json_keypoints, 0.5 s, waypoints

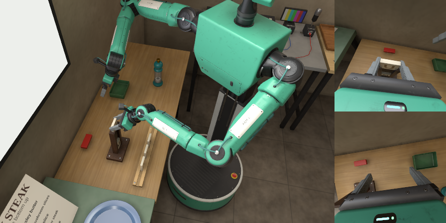R 449 -484 254, 20 -28 -94, -81 -59 1, 110. L 562 -261 243, 45 -63 -63, -82 -58 0, 55. Base. Camera 953 454 1281, -47 -44 -77, -72 69 5
{"right": {"points": [425.1, -450.6, 366.4, 501.4, -446.1, 253.4, 396.5, -522.7, 254.2]}, "left": {"points": [508.3, -184.9, 318.3, 531.6, -282.7, 242.9, 592.6, -239.4, 242.6]}, "base": [0.0, 0.0, 0.000]}

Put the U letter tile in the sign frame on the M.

{"right": {"points": [425.2, -450.5, 366.5, 501.4, -446.0, 253.4, 396.6, -522.6, 254.3]}, "left": {"points": [508.3, -184.9, 301.7, 527.0, -286.0, 226.4, 597.0, -236.3, 226.0]}}
